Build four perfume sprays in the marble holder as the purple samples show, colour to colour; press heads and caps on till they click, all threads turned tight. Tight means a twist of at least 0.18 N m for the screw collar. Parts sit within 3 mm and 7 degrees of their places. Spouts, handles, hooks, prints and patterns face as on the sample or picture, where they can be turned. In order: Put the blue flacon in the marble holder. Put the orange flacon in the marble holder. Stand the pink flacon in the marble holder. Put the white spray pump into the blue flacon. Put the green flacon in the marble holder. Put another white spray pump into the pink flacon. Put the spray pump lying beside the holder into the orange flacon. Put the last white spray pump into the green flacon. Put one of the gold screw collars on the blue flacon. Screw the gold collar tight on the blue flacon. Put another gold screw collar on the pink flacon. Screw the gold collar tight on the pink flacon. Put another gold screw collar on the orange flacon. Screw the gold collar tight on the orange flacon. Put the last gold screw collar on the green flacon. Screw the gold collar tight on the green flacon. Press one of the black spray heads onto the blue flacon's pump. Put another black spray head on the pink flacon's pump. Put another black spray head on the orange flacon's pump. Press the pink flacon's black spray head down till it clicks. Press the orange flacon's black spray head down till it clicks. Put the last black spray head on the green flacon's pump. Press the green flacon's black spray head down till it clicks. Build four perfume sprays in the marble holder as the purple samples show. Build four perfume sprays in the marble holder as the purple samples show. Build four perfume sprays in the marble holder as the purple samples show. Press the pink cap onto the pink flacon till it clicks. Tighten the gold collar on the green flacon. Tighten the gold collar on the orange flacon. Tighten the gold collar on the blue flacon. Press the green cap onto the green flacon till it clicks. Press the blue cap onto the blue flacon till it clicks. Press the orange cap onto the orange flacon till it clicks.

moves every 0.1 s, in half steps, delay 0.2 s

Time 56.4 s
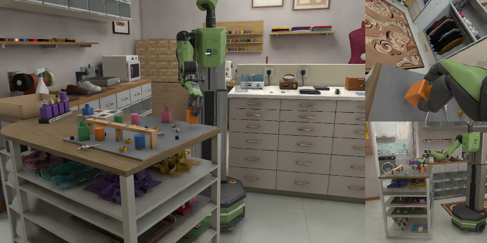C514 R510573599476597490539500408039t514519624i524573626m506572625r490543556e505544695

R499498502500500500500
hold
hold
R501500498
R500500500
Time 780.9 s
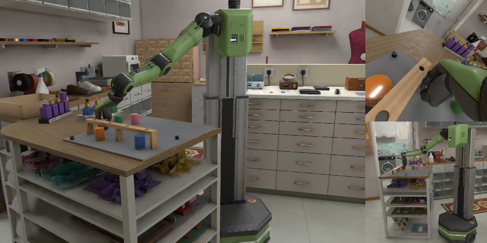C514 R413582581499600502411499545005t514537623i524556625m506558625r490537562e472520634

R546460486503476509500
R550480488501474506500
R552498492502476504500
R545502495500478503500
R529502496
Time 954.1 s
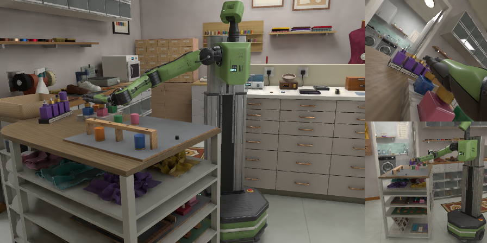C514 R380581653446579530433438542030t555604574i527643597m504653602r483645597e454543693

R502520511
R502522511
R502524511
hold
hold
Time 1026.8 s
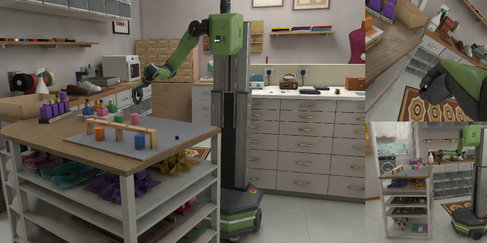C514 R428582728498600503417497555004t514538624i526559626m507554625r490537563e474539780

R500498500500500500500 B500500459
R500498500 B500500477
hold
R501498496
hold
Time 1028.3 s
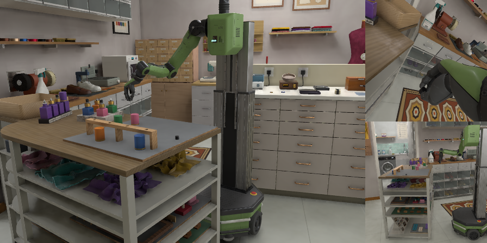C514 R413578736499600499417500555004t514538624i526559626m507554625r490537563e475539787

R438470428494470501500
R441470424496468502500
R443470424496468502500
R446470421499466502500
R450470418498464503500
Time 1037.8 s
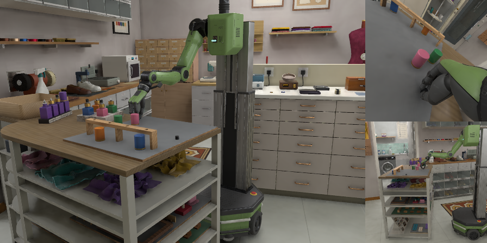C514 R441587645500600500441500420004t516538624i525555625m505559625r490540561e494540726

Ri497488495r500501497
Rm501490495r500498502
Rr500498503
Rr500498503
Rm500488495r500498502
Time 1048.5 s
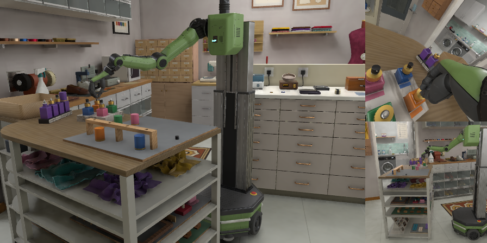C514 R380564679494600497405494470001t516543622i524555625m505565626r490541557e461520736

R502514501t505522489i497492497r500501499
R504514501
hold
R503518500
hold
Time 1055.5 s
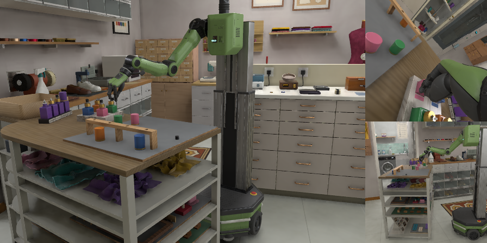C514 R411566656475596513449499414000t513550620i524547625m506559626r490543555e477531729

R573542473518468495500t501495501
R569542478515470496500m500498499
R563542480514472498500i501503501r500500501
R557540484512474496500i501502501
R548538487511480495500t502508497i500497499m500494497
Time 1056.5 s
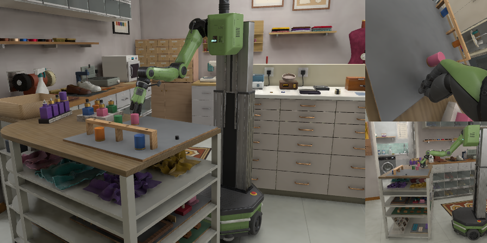C514 R439585647472593524492523403000t514551619i525544623m506556624r490542559e491534720

Rr500500499
Rr500499501
R501498498498502499500i501503501m500499500r500499503
R498484499497506498500r500499503
R498472499495512497500
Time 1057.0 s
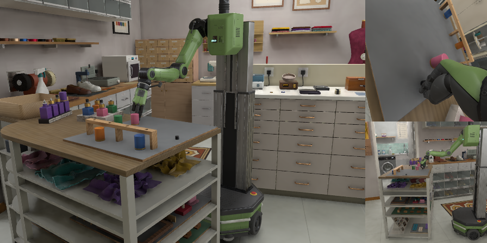C514 R440586647472593524494523403000t512546620i524546624m506558624r490542557e492535720

R497474498489520495500
R497486498486528492500m500499500r500500501
R495494497484530491500
R493494495484530491500
R493496495484530491500
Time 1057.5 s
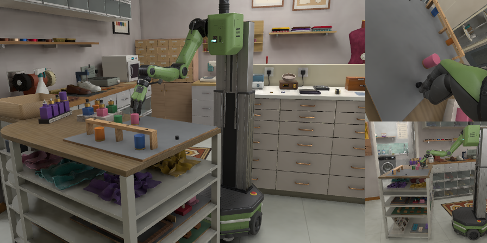C514 R440582647480596520479516404000t512546621i524548625m506557625r490542560e492535721

R493498495484530491500
R495498497484530489500
R495498497484530489500
R495496497484526491500
R495496497486524492500
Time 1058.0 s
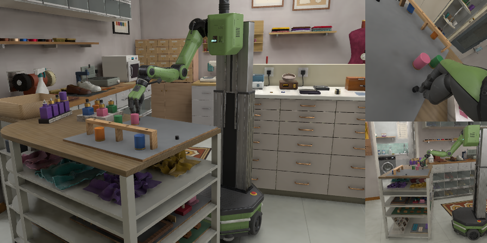C514 R439581645493599510455506411000t513546621i524548625m506557625r490542560e492537723

R497498498489520492500
R498498499492514494500
R498500499495508497500
hold
R500500500
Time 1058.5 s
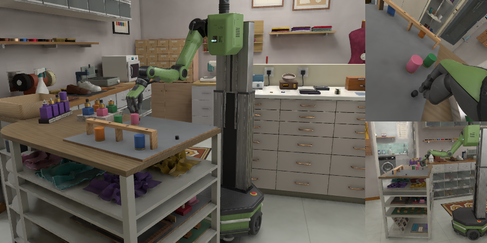C514 R438580644500600501440500420000t513545621i524548625m506557625r490542560e492538725

hold
Rt502499501i502504501
Rt502495502i502509503m500498499
Rt500476505i501527504m499488485r500499501
Rt499465504i497542502m499483466r500499503
Rt501457501i492544498m500491458r500499504
Rt502463497i494529497m501500468r500500504
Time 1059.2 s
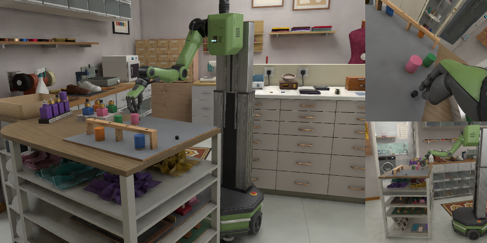C514 R438580644500600500439500421002t514537624i526558628m506552620r490541561e492538725

Ri496519495r500500503
Ri497509497
Ri496505498
hold
Ri499500500
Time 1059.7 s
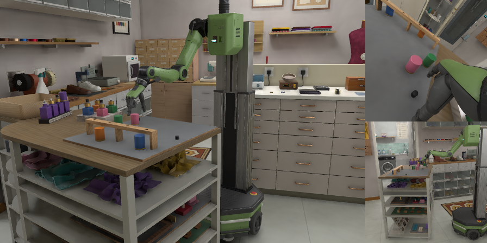C514 R438580644500600500439500421071t515488623i518604624m506543575r490540566e492538725

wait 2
Rt500509502i500497501
Rt500518502i500489502
Ri500489501
Rt500512500i500487500
Rt500511500i500489500
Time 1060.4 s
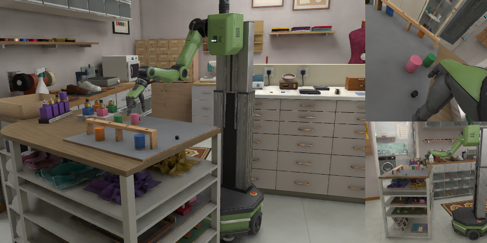C514 R438580644500600500439500421061t515496624i515600625m506543574r490540566e492538725

Rt500513500i500488500
Rt500512500i500488500
Rt500510500i500489500
Rt500509500i500488500
Rt500503499i500494499m500500499r500500499
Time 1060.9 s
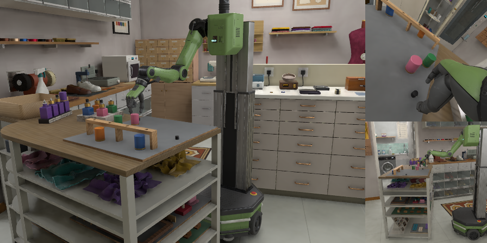C514 R438580644500600500439500421030t515517625i515580625m506543574r490540566e492538725

Ri500498500m500501500r500499500
Rt500504499i500495499r500500499
Rt501514497i501485497m500500498r500500498
Rt500499500i500499500m500500501r500501500
Rt501507499i501493499m500500499r500500499
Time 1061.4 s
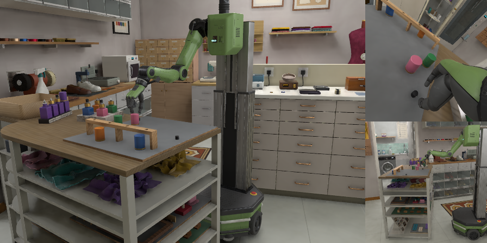C514 R438580644500600500439500421018t515524624i515570625m506544574r490540566e492538725

Rt500494502i499506502m500500501r500500501
hold
Ri499506501
Rr500500501
R501502498
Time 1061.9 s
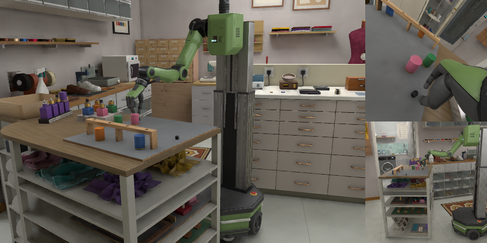C514 R438580644500600500439500421012t515528624i515566625m506544574r490540565e492538725

R505510496500498500500
R510522492500496500500
R513528492500494500500
R512528494
R506524495
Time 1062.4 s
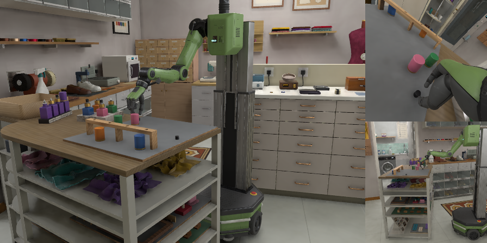C514 R439583643500600500441500419015t515526625i515568625m506544574r490540566e492538725

R503520500
R500510500
hold
hold
R500500500t500505500i500497500
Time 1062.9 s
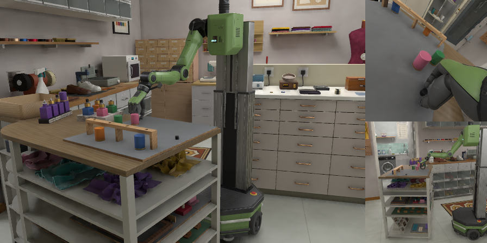C514 R441588642500600500442500419015t515526625i515568625m506544574r490540566e493538724

Rt500506500i500495500
Rt500506500i500495500
Rt500505500i500494500
Rt500505500i501494500
Rt500505500i501494500
Rt500503499i501495499
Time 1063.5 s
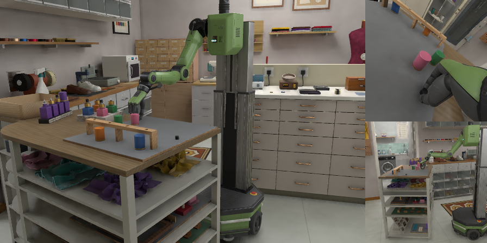C514 R441588642500600500442500419005t515533625i515562626m506543574r490540566e493538724

Rt501510496i502488496m500500498r500500498
Rt502518493i503481492m500500497r500500497
Rt502520492i503480492m500500497r500500497
Rt502521492m500500497r500500497
Rm500500497r500500497
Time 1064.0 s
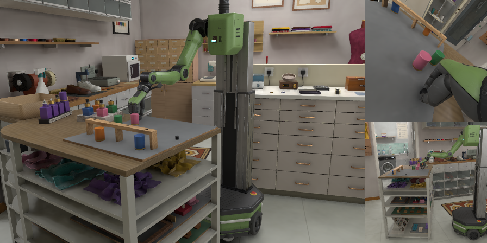C514 R441588642500600500442500419002t516534624i516559625m506544572r490540564e493538724

Rt502520493m500500497r500500497
Rm500500497r500500497
hold
Rt502524491i504478491m500500497r500501497
Rt504534484i507468483m500500497r500501498
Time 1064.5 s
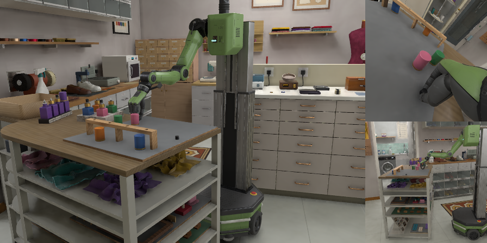C514 R441588642500600500442500419002t516534624i516559625m506544567r490540559e493538724

Rt504536482i507466481m500500497
Rt505536481i508465480m500501498r500501499
Rt505534483i507467482
Rt503526489i505474488m500501498r500501499
Rt502518494i503481493r500501499
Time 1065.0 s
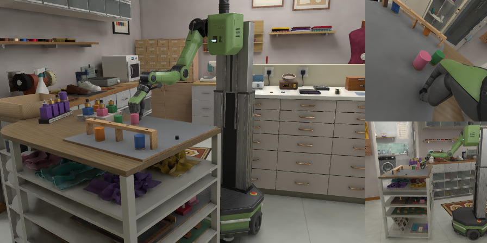C514 R441588642500600500442500419001t515536624i516559625m506545563r490542556e493538724

Rt502517494i503483493
hold
Rm500500501
R500502497
hold
Rt502520493i503481493
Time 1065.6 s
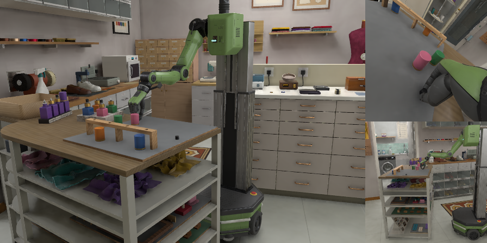C514 R441588642500600500442500419003t515535624i516559625m506545562r490543555e493538724

Rt502518494i503483494
Rt503520493i504481493
Rt502516496i504487496
Rt503521493i503485495
hold
Ri501485495
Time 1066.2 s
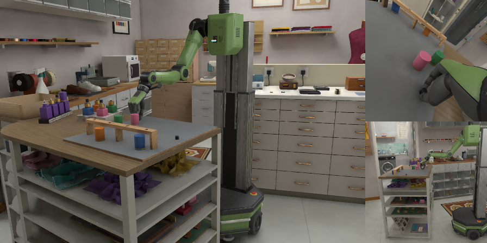C514 R440588642500600500442500419003t515535624i519560626m506545563r490543555e493538724

hold
hold
Rt506517494
hold
hold
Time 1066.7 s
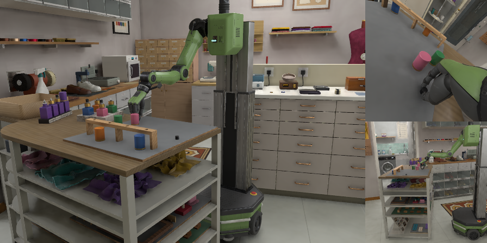C514 R440588642500600500442500419000t512539624i523561627m506545563r490543555e493538724

hold
Rt504509497i499491497
Rt500501500i500499500
Rt500499500i500501500
Rt500498500i500503500
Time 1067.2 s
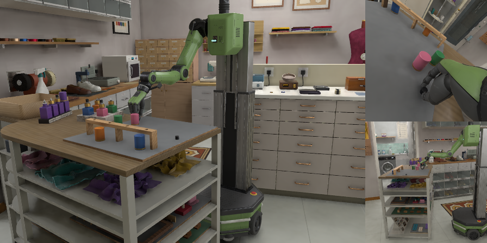C514 R440588642500600500442500419000t512538624i523561627m506545563r490543555e493538724

Rt501497500i500504500
Rt502493500i499507500m500499502r500499502
R500502500t503492500i496507500m500498506r500499505
Rt502495500i494507499m500498507r500499505
Ri492504499m500499507r500499505
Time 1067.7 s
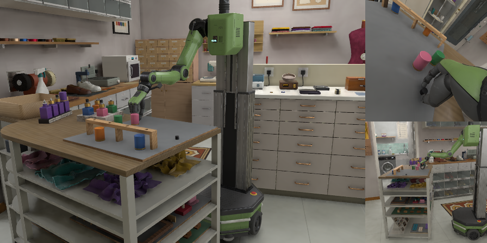C514 R441588642500600500442500419008t513532624i522564626m506545564r490542557e493538724

Rt501500500m500500505r500499505
Ri496501500m500501504r500499505
Rt501503500i500499500
Rt501510498i501492498m500500499r500500499
Rt502516495i503485496m500500497r500500497
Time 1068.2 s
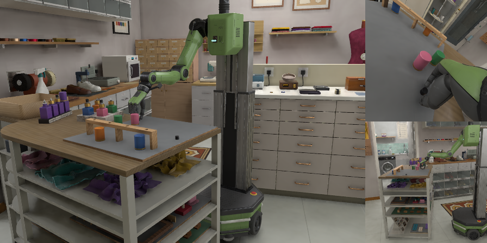C514 R441588642500600500442500419013t514528624i514569625m507543573r490541565e493538724

Rt502515495i503485496m500500497r500500497
Rm500500497r500500497
R501498498t501510497m500500497r500500497
Ri501490497m500500497r500500497
R503500500500498500500t501508498i501492498m500500497r500501497
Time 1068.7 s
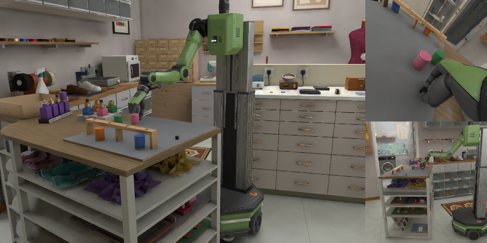C514 R441588642500600500442500419001t516537622i517562624m507544570r490541562e493538724

Rt500505499i500495499m500500497r500501497
Rt500502500i500497500m500500497
Rt500501500i499499500m500501498r500501498
Rt500504499i500495499r500501500
Rt501511496i501489496
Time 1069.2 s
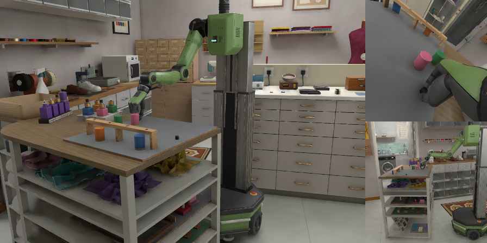C514 R441588642500600500442500418003t515536623i516563625m507544565r490542557e493538724

Rt502514495i503487495
Rt502515495i503486496m500500499r500500499
Ri502486496
hold
hold
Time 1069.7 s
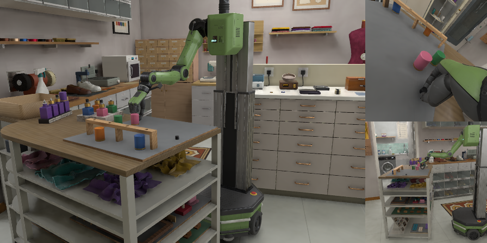C514 R441588642500600500442500418001t516537623i517562624m507545564r490543557e493538724

Rt501508498i502492498
Rt500501500i501499500
Rt500499500i500501500
Rt500498500i500503500
hold
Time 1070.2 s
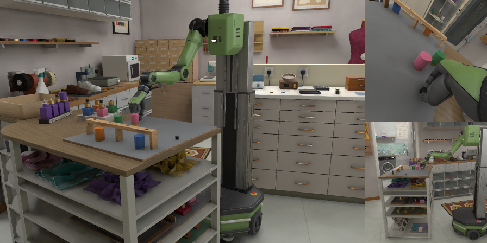C514 R441588642500600500442500418004t516536624i516563625m507544563r490543556e493538724

Ri500501500
hold
hold
Ri500501500
hold
hold
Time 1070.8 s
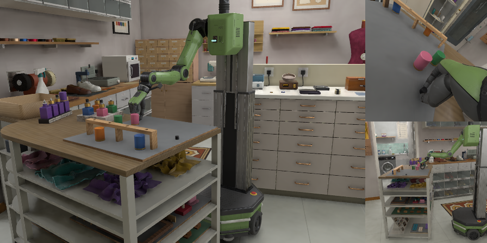C514 R441588642500600500442500418006t516534624i516565625m507544563r490543556e493538724

R502500497
R503500495
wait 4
Rt500496500m500500502r500499502
Rm500499503
hold
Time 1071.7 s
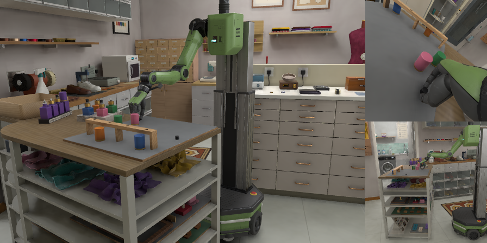C514 R441588641500600500443500418006t516534624i516565625m507544563r490543556e493538724

Rm500500501r500500501
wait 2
Rt500503501i499498501m499500508r500499508
hold
Rt499503500i499497500
R500502500t499505500i500495500m500500502r500500501
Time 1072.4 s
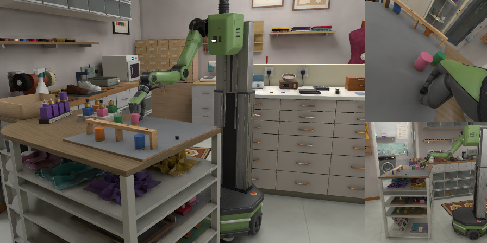C514 R441588641500600500443500418009t516531624i516565625m507544568r490541561e493538724

Ri500494500
Rt500499500i500498500
Rt501507497i501492497m500500499r500500499
Rt502515494i503485494m500500497r500500497
Rt502520492i503481492
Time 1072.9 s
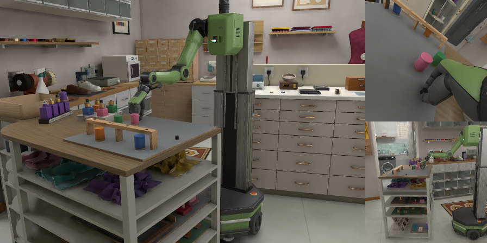C514 R441588641500600500443500418004t515534625i515563626m506543574r490541566e493538723

Rt502518493m500500497r500500497
Rm500500497r500500497
Rm500500497r500500497
Rm500500497r500500497
hold
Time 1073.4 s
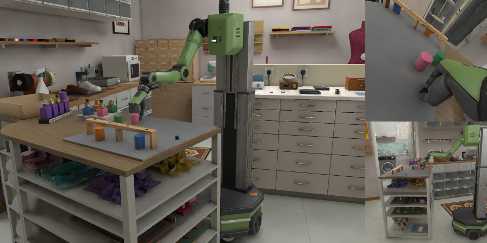C514 R441588641500600500443500418001t515536624i515561625m506544570r490541562e493538724

Rm500500497r500501497
R494494501
R487480501499502502500m500500497
R473462503498506503500r500501499
R461448507498508503500
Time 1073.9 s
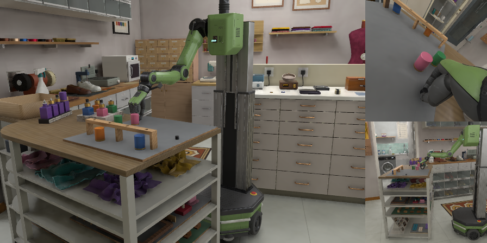C514 R441588642500600500442500418002t515536624i515561625m506544565r490542557e493538724

R448440512498512503500m500501498r500501499
R436438514498516503500
R426442522498518503500
R420448527498520503500
R420456534498520503500
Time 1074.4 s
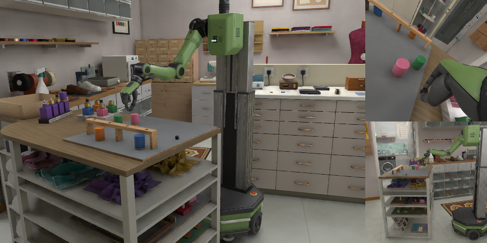C514 R429574644497600498435497424002t515536624i515561625m506545562r490543556e487535724

R418460538497522505500
R419466543498522503500
R418468548498524503500
R422474553499524502500
R423476558499524502500
